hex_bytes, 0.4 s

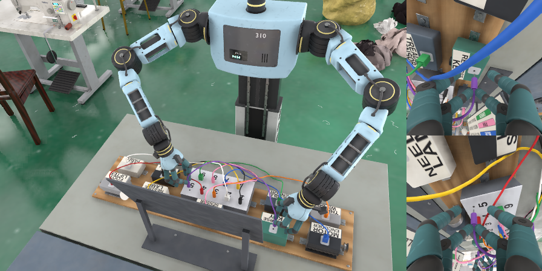R -144 963 746, 36 91 -22, 57 -3 82, 43, tips 18 -29 131, 19 30 131, -19 8 129, -19 -9 130. L 188 957 552, -42 91 4, -8 1 -100, 44, tips 19 30 131, 19 -30 131, -19 -9 130, -19 9 130. Base. Camera 1085, -5 70 71, 100 7 0

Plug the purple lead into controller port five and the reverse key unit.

83180489180D7ED7DC9C48008008008008008008008008008008008008277FB89F81D7FE7F29B4800800800800800800800800800800800800800800800
